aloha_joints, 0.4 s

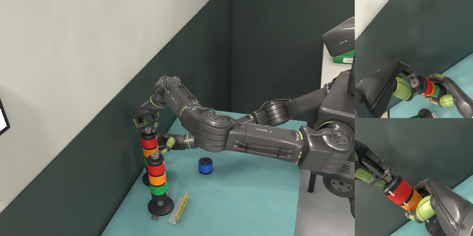R joints 58 -9 -69 47 -27 -20 162, 665 218 937, 34 92 -20, 94 -34 0, 50, tips 15 15 124, 21 78 125, 4 80 125, -12 79 122, -28 88 110. L joints 106 32 -104 70 76 -66 53, 664 219 1039, 0 0 -100, -98 -17 0, 18, tips 16 -30 124, 23 -63 125, 6 -63 124, -10 -40 62, -21 -39 56. Torso joints 402. Base. Camera -76 1110 1798, 48 -70 -53, -85 -53 -6
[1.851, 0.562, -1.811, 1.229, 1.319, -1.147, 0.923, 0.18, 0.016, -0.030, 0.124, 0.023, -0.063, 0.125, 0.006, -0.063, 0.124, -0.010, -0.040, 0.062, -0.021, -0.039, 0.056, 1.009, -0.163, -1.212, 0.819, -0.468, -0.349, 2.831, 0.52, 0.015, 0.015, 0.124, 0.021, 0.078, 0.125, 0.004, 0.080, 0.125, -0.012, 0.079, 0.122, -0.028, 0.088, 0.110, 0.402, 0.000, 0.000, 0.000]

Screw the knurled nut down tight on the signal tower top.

[1.717, 0.617, -1.578, 1.051, 1.692, -1.052, -0.108, 0.03, 0.016, -0.052, 0.117, 0.022, -0.052, 0.122, 0.006, -0.054, 0.121, -0.010, -0.040, 0.059, -0.021, -0.039, 0.054, 1.007, -0.160, -1.211, 0.822, -0.468, -0.347, 2.833, 0.36, 0.017, 0.055, 0.112, 0.020, 0.057, 0.121, 0.005, 0.066, 0.123, -0.012, 0.072, 0.121, -0.028, 0.088, 0.110, 0.402, 0.000, 0.000, 0.000]
